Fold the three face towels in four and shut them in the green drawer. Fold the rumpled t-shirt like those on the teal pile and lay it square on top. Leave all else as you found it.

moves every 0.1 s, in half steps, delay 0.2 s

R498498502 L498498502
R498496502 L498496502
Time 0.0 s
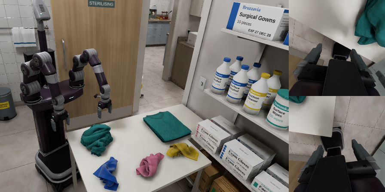C528 R379737537501600500438500422094e356614548 L449729577500600500438500422094e415619607

R500488502e500490500 L498488500e500490500
R500476500e502478498 L500476500e502478498
R498466500e502466498 L500464502e502466498
R498458502e500460500 L498458502e500460500
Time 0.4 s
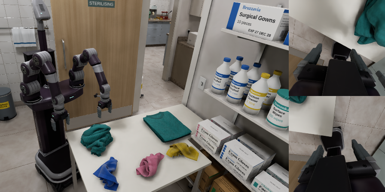C528 R379735537501600500438500422094e356613548 L449728577500600500438500422094e415618607

R498450502e495454503 L498450502e498456502
R498448502e493452503 L498446500e497454504
R498452502e498456502 L498452502e498458502
R500458500e500460500 L498458502e500460500
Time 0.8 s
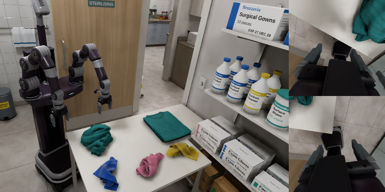C528 R378724537501600500438500422094e355602549 L449716577500600500438500422094e414607608

R500462500e502464498 L500462500e502462498
R500460500e502462498 L500460500e502462498
R498456502e500458500 L498456502e500458500
R498460502e502460498 L498458502e500460500
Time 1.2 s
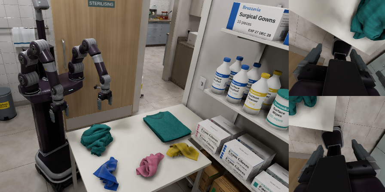C528 R379716537501600500438500422094e355595549 L449709577500600500438500422094e414600608

R498460502e502460498 L498458502e500460500
R498458502e500460500 L498458502e500460500
R500458500e500460500 L498460500e502460498
R498460500e502462498 L498462502e502462498
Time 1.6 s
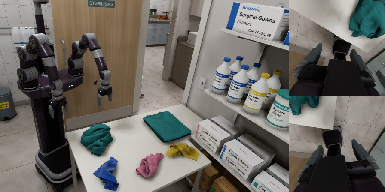C528 R378707537501600500438500422094e355586549 L449700577500600500438500422094e414591608

R498458502e500460500 L500458502e500460500
R498460502e502460500 L500458500e500460500
R498458502e502460500 L498458502e500460500
R498458502e500460500 L498458502e500460500
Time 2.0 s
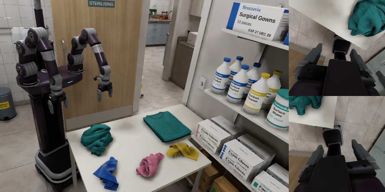C528 R379698537501600500437500422094e355577549 L449691577500600500438500422094e414582608

R500460502e502462498 L498460502e502462498
R500466500e507466497 L498464502e503464496
R498472500e511470494 L498472500e505468495
R498482502e507480495 L498482500e505480497
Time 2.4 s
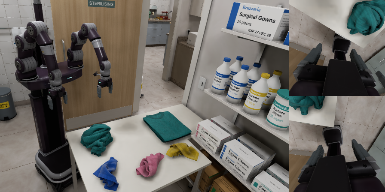C528 R379689537501600500438500422094e355568549 L449682577500600500438500422094e414573608

hold
hold
hold
hold
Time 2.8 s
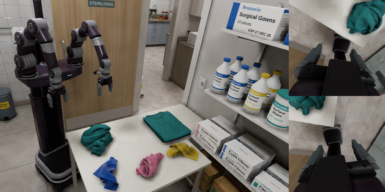C528 R379687537501600500438500422094e356564548 L449680577500600500438500422094e415569607

hold
B500501499
B503506496
B507515492
B512524486
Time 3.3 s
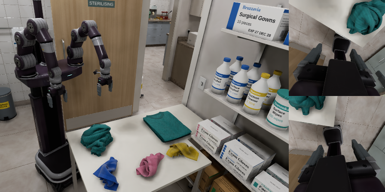C528 R379687537501600500437500422094e357564548 L449679577500600500437500422094e416569607

R507498505 B516533481
B520541476
B524547473
L502498502 B527553469
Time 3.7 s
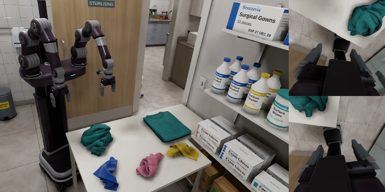C528 R384687540501600500434501425094e363564552 L456679577501600500434500424094e425569608

B528556467
B530559465
B531561464
B530560465
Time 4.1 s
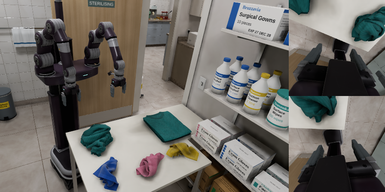C528 R403687546501600500427500432094e386564561 L479679576500600500427500432094e453569610

B530559466
B528555467
B525551470
B522545474
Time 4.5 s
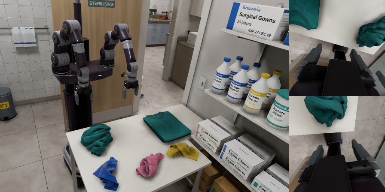C528 R423687551500600500420500440094e406564568 L502679573500600500420500440094e478569609

B519538478
B515530482
B510521487
B506512493
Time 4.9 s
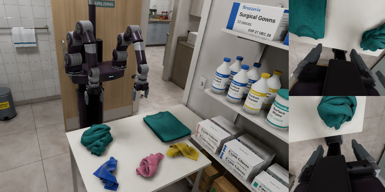C528 R438687553500600499416500446094e420564571 L517680569500600500416500446094e495569607

hold
hold
hold
hold
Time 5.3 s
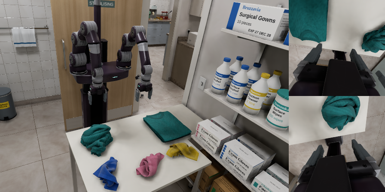C528 R441687553500600500415500448094e423564571 L521679567500600500415500448094e498569607

hold
hold
B505501500
B516503501
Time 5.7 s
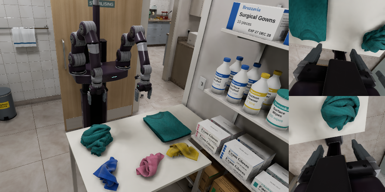C528 R440687553501600500415500448094e423564571 L520679567500600500415500448094e498569607

B530505501
B541508501
B549509502
B554510502
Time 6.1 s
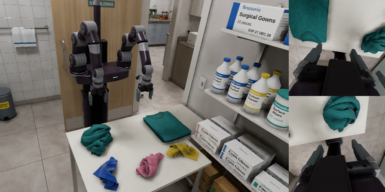C528 R444686550501600499415500448094e427564566 L523678564501600499415500447094e503569602

B555510502
B551510502
B544508502
B534506502
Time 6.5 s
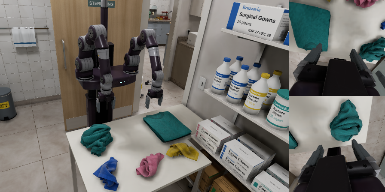C528 R463687529500600500415500447094e447564545 L543680543500600500415500447094e522569581

B523504501
B510502500
hold
hold
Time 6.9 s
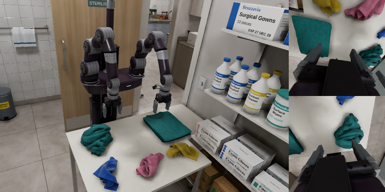C528 R473687519500600500415500447094e454564538 L552680534500600500415500447094e529568574

hold
hold
hold
hold
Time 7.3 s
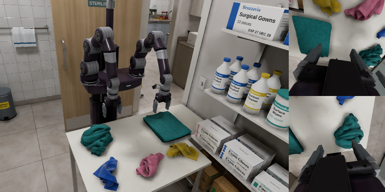C528 R472686520501600499415500447094e454564537 L551679535500600499415500447094e529569574

hold
hold
hold
L505514493
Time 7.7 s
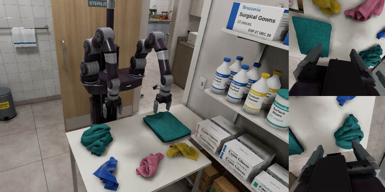C528 R472687519500600500415500447094e455564537 L552679534500600500415500447094e530569574

L514534482
L519554473
L522564468
L523568466
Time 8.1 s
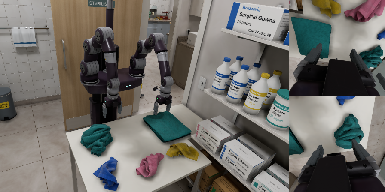C528 R472687519501600500415500447094e455564537 L553683532500600500415500447094e531572571

L523568466
L525568466
L525568464
L525568464498502500500
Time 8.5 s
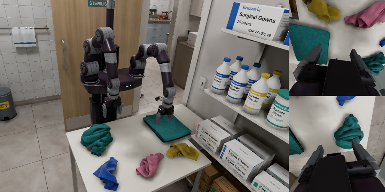C528 R472687519501600500415500447094e455564537 L559698525500600500415500447094e537586562

L525570464
L525570464
L523566466
L517552473
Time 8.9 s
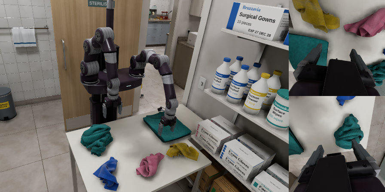C528 R472687519501600500415500447094e455564537 L565713517499600500415500447094e542603555

L512536482
L506514491
hold
L498498502
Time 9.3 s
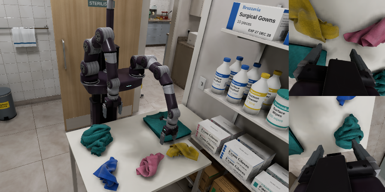C528 R472687519501600500415500447094e455564537 L569726510499600500415500447094e544618552

hold
hold
hold
hold
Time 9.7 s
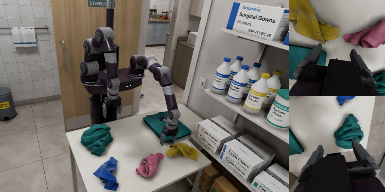C528 R472687519500600500415500447094e455564537 L569726510500600500415500447094e544618552

L500496502
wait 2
L498498502
hold
R502502500498496502460 L498498502500504500466
R509506498493490503460 L498498500500510500500
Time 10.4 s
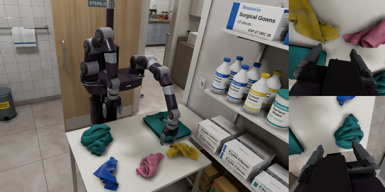C528 R472687519500600500415500447094e455564537 L569726510500600500415500447094e544618552

R516512493491482504460 L496500499500516500500
R522516490487474506476 L494502499500522500500
R527518489485470505500 L494502497500528500500
R529518489485470505500 L496500497500528500500
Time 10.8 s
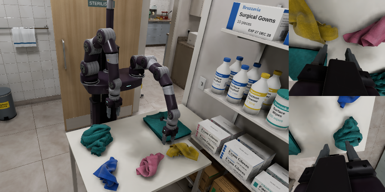C528 R474688518499600496420496441054e457566537 L569726510500600500412500453060e544618551

R527516489484470507500 L496500499500528500500
R527516489482470507500 L494500499500528500500
R527516487483470505500 L494500497500528500500
R529516487485470505500 L494500497500526500500
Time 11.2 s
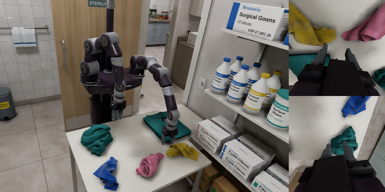C528 R481693515495598482438483424040e463573542 L568727509500600500403500476060e543619551

R529516489484470507500 L494500497498526500500
R529518489484468507500 L496502497498528500500
R529516489485468505500 L496502499500528498500
R529518489485470505500 L494500499500528498500
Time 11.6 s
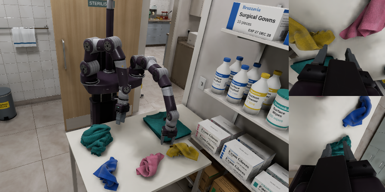C528 R488697512496595470457471414040e466580545 L567727508500600500400500496060e543620550

R529518487482470507500 L493500497500528500500
R529518487482470507500 L493502497500526500500
R531520487485470505500 L494504497500526500500
R531520487485470505500 L494502497500528500500
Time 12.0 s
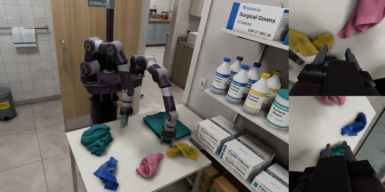C528 R494701510499591459477460411040e468585547 L566728507500600500401500515060e542621550

R531522486484470507500 L494502497500528500500
R533522488484470507500 L494502497500526500500
R533524486485470503500 L493504497500528500500
R534526484484468499500 L493506497500530500500
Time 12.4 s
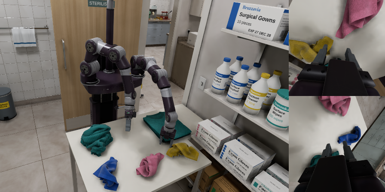C528 R502707506505585448502448415040e473596548 L565729506500600500407500538060e541622549

R534530484484470497500 L493508497500530500500
R538534483485470495500 L491510494498532500500
R540536481485468493500 L489514494498534500500
R540538481483468491500 L489516496500534500500
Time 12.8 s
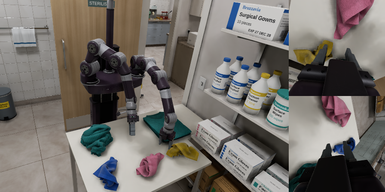C528 R509712503516579441519439423040e473603548 L564730505500600500417500555060e541624549

R538540483483470491500 L491516496500534500500
R540540483485470493500 L491518496500534500500
R536534484487472493500 L491516496500528500500
R525526486491480494500e503544484 L493510497500520500500
